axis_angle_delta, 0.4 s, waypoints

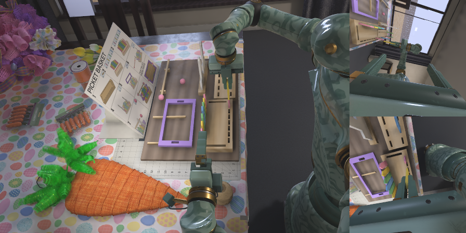R 436 -203 184, -1 -1 -100, -100 0 1, 5. L 484 160 304, 0 -100 0, 1 0 100, 110. Base. Camera 390 654 1011, 20 -64 -74, -98 -11 -16

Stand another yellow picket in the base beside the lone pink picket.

right position: 0.1 -0.5 -6.7; rotation: 0.31 -0.61 0.73 0.7; gripper: 0.0
left position: 0.0 0.0 0.0
base: 0.0 0.0 0.0
